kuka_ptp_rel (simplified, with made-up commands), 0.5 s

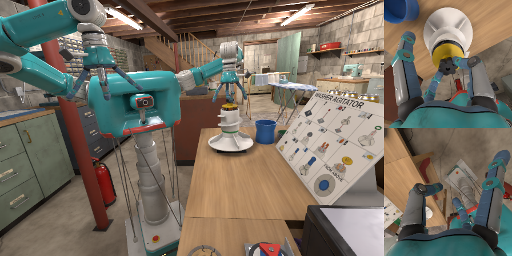R joints 109 50 -69 92 114 -103 -108, 437 -132 337, 1 0 -100, -100 4 -1, 31, tips 0 -22 124, 92 0 113, 0 22 123, -95 0 110. L joints 83 103 -61 128 113 -93 -153, 323 380 247, 0 0 -100, 94 -34 0, 24, tips 0 19 123, 76 0 121, 0 -19 122, -76 0 122. Torso joints 386. Base. Camera 1003 -114 380, -88 37 -30, 41 91 -8

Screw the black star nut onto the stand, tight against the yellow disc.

R: PTP_REL {A1 0.03, A2 -0.08, A3 -0.02, A4 -0.06, A5 -0.01, A6 -0.01, A7 0.02}
L: PTP_REL {A1 -0.45, A2 0.25, A3 0.13, A4 -0.15, A5 0.38, A6 0.45, A7 24.73}
L: GRIP(34.2)
L: SET_thumb({thumb_x 0.0, thumb_y 21.1, thumb_z 8.4})
L: SET_middle({middle_x 0.0, middle_y -25.3, middle_z 11.6})
